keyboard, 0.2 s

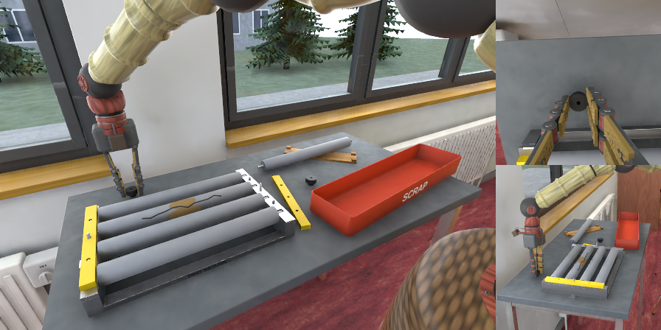R -323 368 600, 0 100 0, 89 0 45, 27. Camera 1254, -1 46 89, 100 3 0

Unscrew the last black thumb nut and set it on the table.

> f8 s1 z14
